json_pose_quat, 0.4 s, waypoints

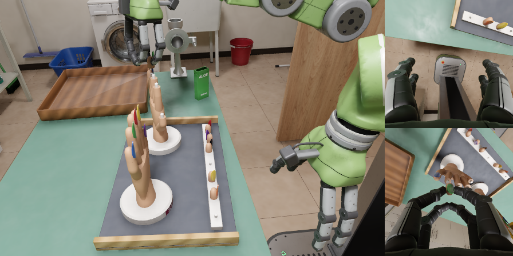R 615 -174 1120, 11 8 -99, -55 83 0, 10, tips 19 -11 146, 18 15 145, -18 5 145, -18 -4 145. L 339 167 987, 14 -10 -99, 14 -98 12, 126, tips 18 74 147, 18 -74 147, -18 -74 147, -18 74 147. Base. Camera 543 454 1366, -5 -81 -59, -100 8 -3
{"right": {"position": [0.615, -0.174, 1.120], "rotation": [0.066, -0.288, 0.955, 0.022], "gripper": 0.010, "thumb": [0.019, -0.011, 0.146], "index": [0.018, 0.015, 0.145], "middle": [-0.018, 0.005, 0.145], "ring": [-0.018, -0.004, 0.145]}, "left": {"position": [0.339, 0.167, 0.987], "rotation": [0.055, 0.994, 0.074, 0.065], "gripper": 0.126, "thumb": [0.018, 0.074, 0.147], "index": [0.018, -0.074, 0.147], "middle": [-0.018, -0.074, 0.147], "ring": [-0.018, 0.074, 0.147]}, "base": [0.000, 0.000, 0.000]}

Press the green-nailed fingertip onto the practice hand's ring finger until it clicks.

{"right": {"position": [0.617, -0.176, 1.113], "gripper": 0.000, "thumb": [0.019, 0.012, 0.133], "index": [0.018, -0.018, 0.127], "middle": [-0.018, -0.025, 0.125], "ring": [-0.018, 0.026, 0.125]}}
